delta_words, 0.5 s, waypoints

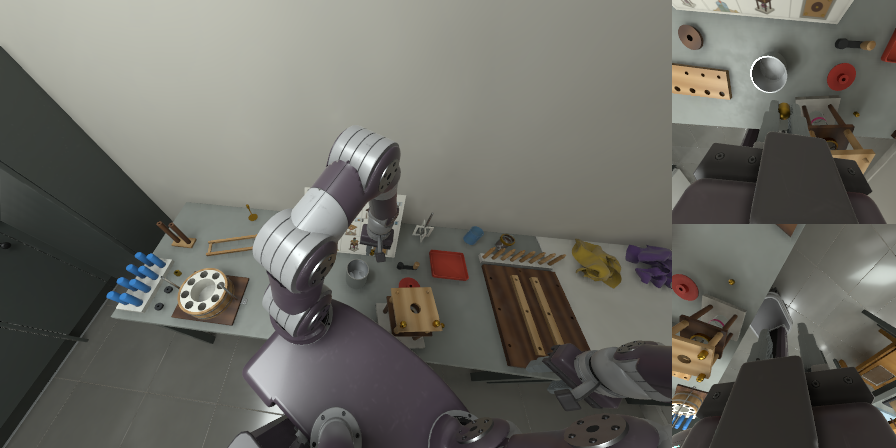R 471 625 22, 0 100 0, 60 0 -80, 38. L 123 694 380, 0 100 2, 98 0 -22, 17. Base. Head 39 54. Camera 961, 0 81 58, 100 0 0

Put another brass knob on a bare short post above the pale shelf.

R right 0 tipaway 0 L right 53 up 47 near 102 tipnear 1 cw 6 close 17 B499500500 E499500
